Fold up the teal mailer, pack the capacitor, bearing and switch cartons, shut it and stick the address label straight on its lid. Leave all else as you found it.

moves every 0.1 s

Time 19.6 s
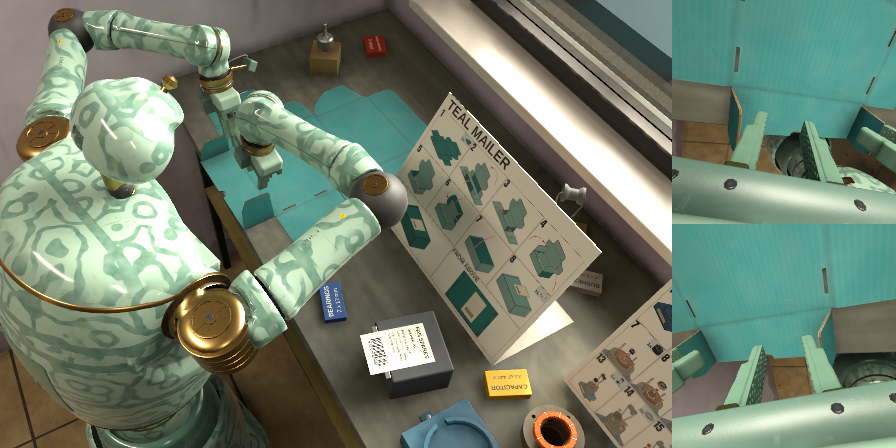C553 R464753481489598517551521417037e518696418 L447753507512597481550478416035e370702533

R552504503494500496504 L531501542507500504505
R553512502496500497500 L528509545505500503500
R553514502497500498503 L525513548504500502504
R553515501498500498500 L522516549504500501500
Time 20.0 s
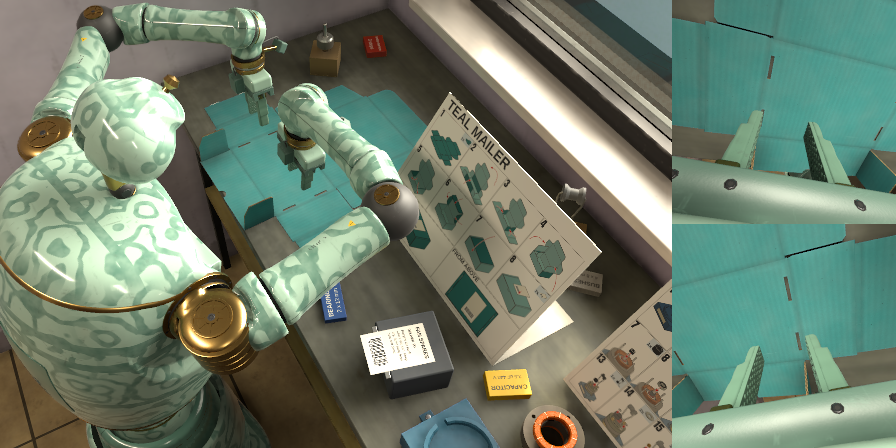C553 R486756483493599510552512416044e523699413 L459756526506599488551486415044e384703533

R553515500498500498503 L520518549504500501503
R552516500498500498500 L520518548503500501500
R549518501498500498500 L518521545503500501500
R534527501 L512530532
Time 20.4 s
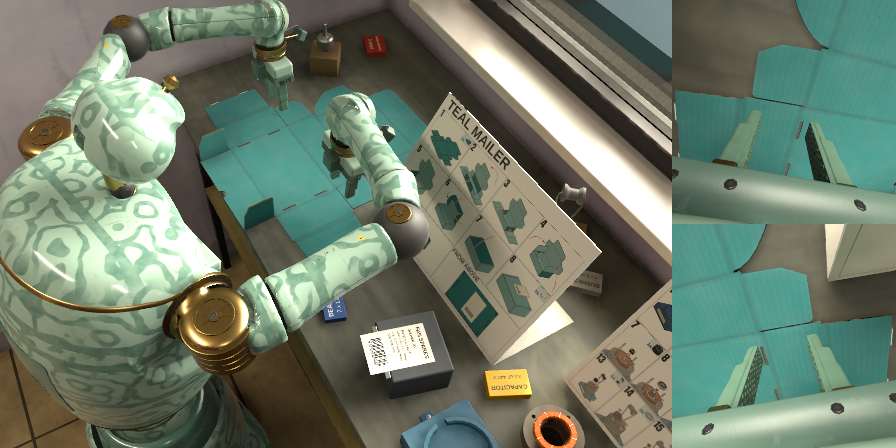C553 R509764483495600507553508415047e527705408 L468763546504600491551491415047e396708531

R517534500 L506536517502500500503
R505527500 L501529506
R500515500500500499503 L500517501
hold
